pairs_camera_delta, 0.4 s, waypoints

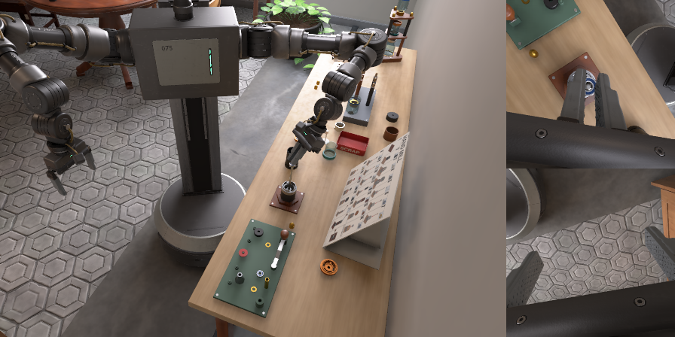R -537 30 1084, -3 71 70, -44 62 -65, 110. L 136 -31 1212, -49 75 45, -41 -65 64, 12. Base. Camera 1764, 3 -71 -70

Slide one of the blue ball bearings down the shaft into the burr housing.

R: position x=+0 y=+0 z=+0 rotation rx=-0.1 ry=+0.6 rz=+0.5 | L: position x=+0 y=+15 z=+15 rotation rx=-0.2 ry=+0.2 rz=-0.2 | base forward=+0 left=+0 turn_left=+0.0
